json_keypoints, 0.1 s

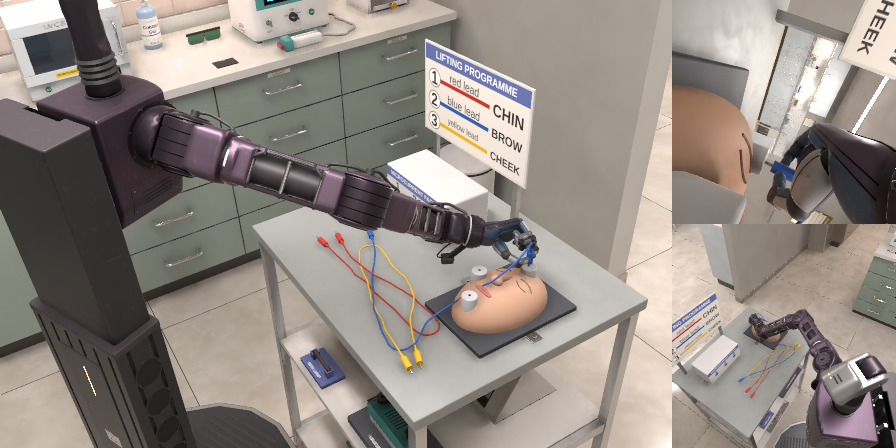R 455 -644 99, -10 -92 -38, 98 -16 11, 3, tips 16 26 90, 16 46 91, 5 38 53, -9 37 47, -18 36 42. Base. Camera -571 -1000 938, 63 52 -57, 59 -80 -8
{"arm": {"points": [467.8, -534.1, 144.7, 444.3, -642.6, 97.8, 466.5, -646.2, 100.3], "thumb": [15.8, 26.4, 89.7], "index": [15.7, 45.6, 91.4], "middle": [5.4, 37.6, 52.6], "ring": [-8.8, 36.7, 46.6], "little": [-18.4, 35.6, 42.2]}, "base": [0.0, 0.0, 0.000]}

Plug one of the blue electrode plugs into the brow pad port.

{"arm": {"points": [468.7, -533.7, 142.7, 446.7, -642.4, 95.8, 466.3, -645.5, 98.0], "thumb": [18.8, 43.3, 80.9], "index": [19.6, 29.6, 80.4], "ring": [-9.1, 36.0, 46.4], "little": [-18.8, 35.6, 41.9]}, "base": [-0.1, -0.1, 0.000]}
